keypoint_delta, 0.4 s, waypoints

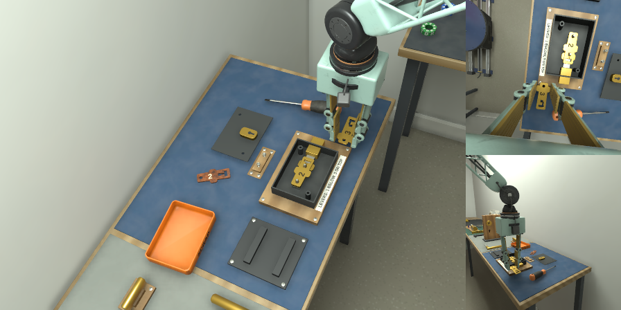R 143 924 683, 0 100 0, -89 0 46, 38. Camera 990, -11 82 57, 99 13 0

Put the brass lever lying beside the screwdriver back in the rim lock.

R425492436467501517534501482
